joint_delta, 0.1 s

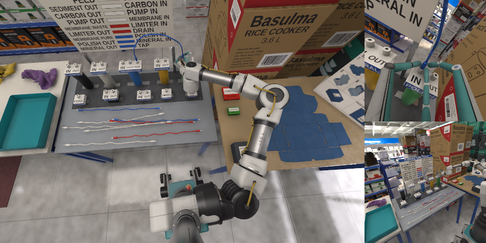R joints 117 34 -111 93 -147 55 0, 865 -136 998, 94 -3 -35, -4 -100 -2, 15, tips 0 -18 198, 10 9 198, -7 8 196. Torso joints 239. Base. Camera 160 -15 1736, 35 -5 -93, -16 -99 0

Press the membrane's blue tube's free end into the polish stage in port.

R500500500500500500500516t500494500i508503501m489503502 B500500500
